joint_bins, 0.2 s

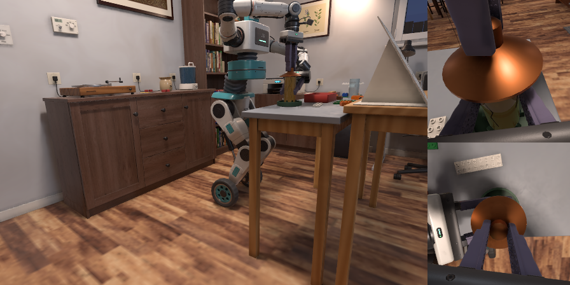R joints 114 61 -110 107 -79 87 -122, 438 -310 920, 1 0 -100, -24 -97 0, 29. L joints 70 -10 -101 59 -53 20 -57, 438 -329 812, 0 -88 -47, -100 0 0, 55. Torso joints 301. Base. Camera 853 -1544 872, -57 79 -24, 82 58 -3

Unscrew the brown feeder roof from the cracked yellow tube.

125 127 132 126 128 131 85 39 128 128 128 128 128 128 128 102 128 128 128 128
